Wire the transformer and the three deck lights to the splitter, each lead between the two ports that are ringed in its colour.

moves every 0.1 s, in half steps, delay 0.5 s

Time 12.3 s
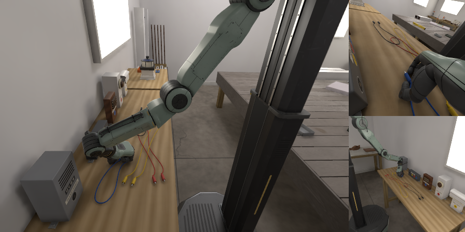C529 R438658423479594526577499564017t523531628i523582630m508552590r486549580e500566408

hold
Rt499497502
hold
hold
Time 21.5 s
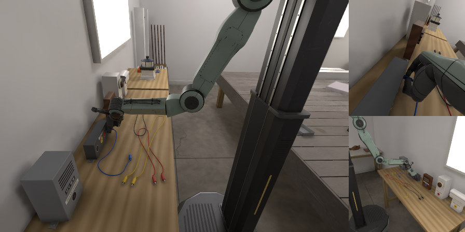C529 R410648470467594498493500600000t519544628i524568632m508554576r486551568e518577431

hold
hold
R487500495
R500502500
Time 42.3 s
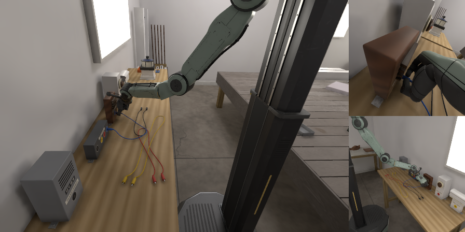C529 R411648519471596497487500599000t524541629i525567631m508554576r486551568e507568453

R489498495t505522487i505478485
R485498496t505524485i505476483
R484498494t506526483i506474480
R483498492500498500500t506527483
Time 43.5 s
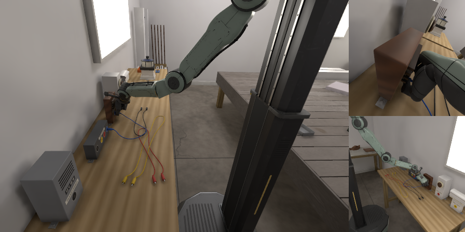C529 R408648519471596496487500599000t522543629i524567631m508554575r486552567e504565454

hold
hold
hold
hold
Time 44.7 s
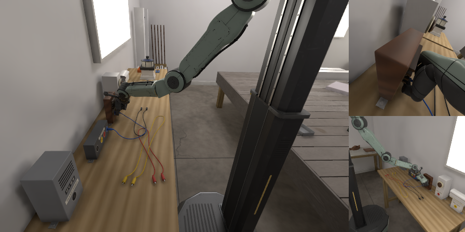C529 R408648519471596496488500599000t521544628i524568632m508554575r486552567e503565454

R504502499
R504502499
hold
R504502499
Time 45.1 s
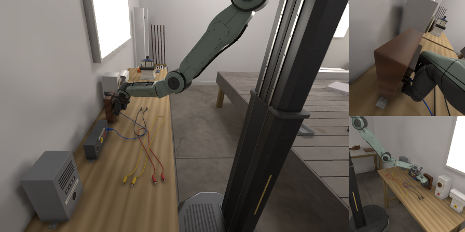C529 R408648519470595496487500599000t522543628i524567632m508554575r486552567e505566453

hold
hold
R501502502t502518489i504481488
R498500501t501505498i501495498
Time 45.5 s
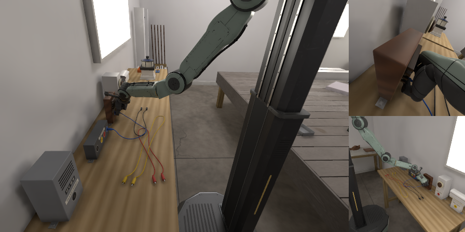C529 R408648519471596496487500599000t522543629i524567632m508554575r486552567e505566453

R497500499t500499500i500501500
R500500500
R507490500t500499500i500501500
R520480501t500499500i500501500
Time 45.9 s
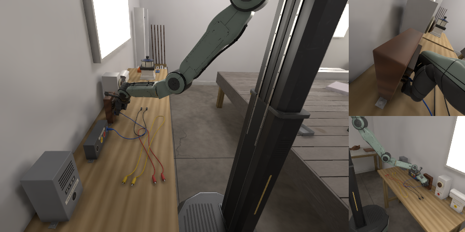C529 R408648519471596496487500599000t522543629i524567632m508554575r486552567e505566454

R537474501499500503500t500496500i499504500
R548474503499500506500t500493500i499508499m500499505r500498504
R548480503500500507500t500493500i499509499m500499507r500497508
R538486503499500506500t500496500i499506499m500501509r500497509
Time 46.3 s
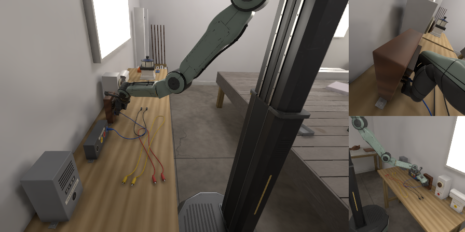C529 R408648519471596496487500599000t522542629i524568632m508554575r486552567e506567453

R521494503t500499500m500500507r500498508
Rm500500507
R500500500500500500500r500500503
hold
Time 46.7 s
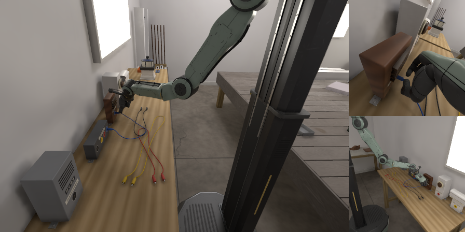C529 R416642520468595496487500599007t522537629i524574631m508553578r486551569e517574449

hold
Rm500500501
hold
hold
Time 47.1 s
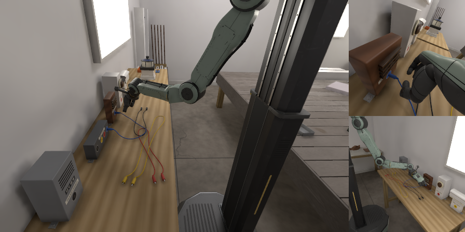C529 R420641520466594496487500599012t522535629i523578631m508553588r487548579e520575448

hold
hold
hold
hold
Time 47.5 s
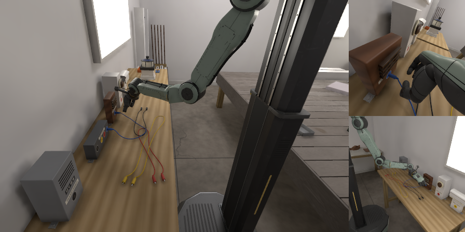C529 R420641520466594496487500599012t522535629i523578631m508553589r486549579e520575448

hold
hold
hold
hold
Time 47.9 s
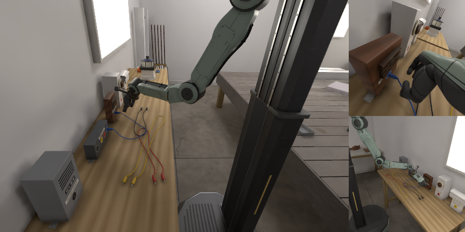C529 R420641520466594496487500599012t522535629i523578631m508553590r486549579e520575448

hold
hold
hold
hold
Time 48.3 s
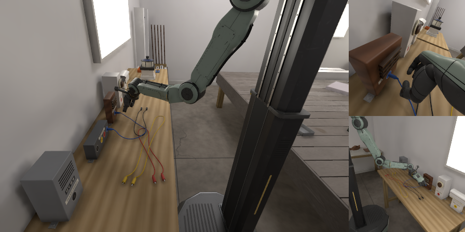C529 R420641520466594496487500599012t522535629i523578631m508553590r486549579e520575448

hold
R512488511500512500500t501497500i500503500
R526474524500524500500t500496500i499504500
R538460535500534500500
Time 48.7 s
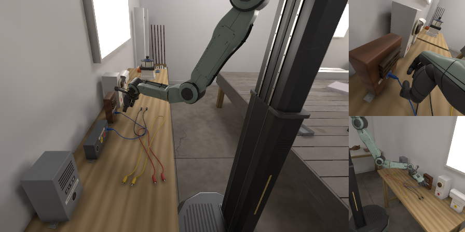C529 R420641520466594496487500599012t522535629i523578631m508553590r486549579e520575448

R546452543500544500500t500498500i500502500
R551448547500548500500
R551446550500548500500
R551446550500550500500
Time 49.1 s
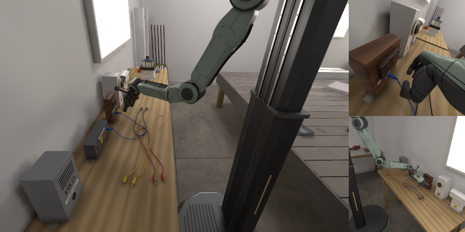C529 R422639522466594498493500600014t522533629i523579631m508553590r486549579e521575448

R551446550499550498500
R550448548499548498500
R546450543501544497500
R538460535501536497500
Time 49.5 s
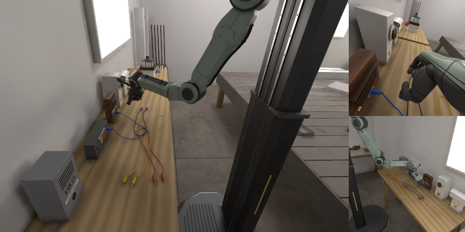C529 R433628531466594509525500597018t522531629i523582631m508553590r486549579e520575450

R528472527500526500500
R513486515500514500500
R503496505
hold
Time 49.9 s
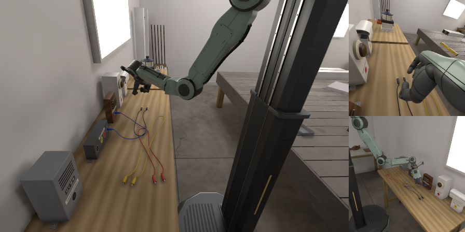C529 R445615543472594521561501579018t522531629i523582631m508553590r486549579e515571455

hold
hold
hold
R500504500
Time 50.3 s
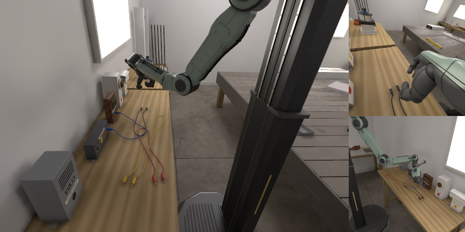C529 R449611547475594524571501571018t522531629i523582631m508553590r486549579e513569458

R499514498e500516500
R501530497e500532500
R500542500e500540500
R500550500e500540500
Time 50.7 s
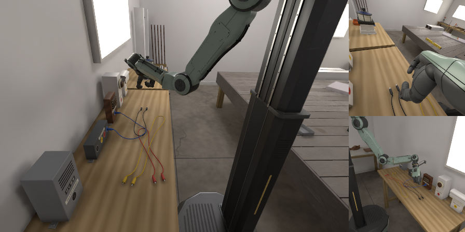C529 R449611547475594524571501571018t522531629i523582631m508553590r486549579e513569458

R500546500e500540500
R500542500e500540500
R500538500e498540501
R500540500e500540500
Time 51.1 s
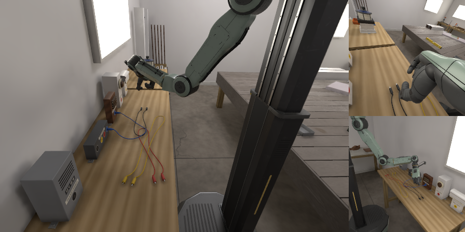C529 R449616547475594524571500571018t522531629i523582631m508553590r486549579e513575458

R500538500e500540500
R500538500e498540501
R500538500e498540501
R500538500e498540501
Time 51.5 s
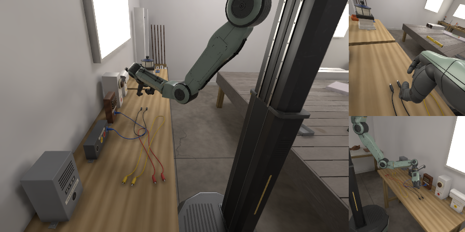C529 R449627547475594524571500571018t522531629i523582631m508553590r486549579e513584458

R500540500e500540500
R500538500e500540500
R502528499e498540501
R500514500e498528501
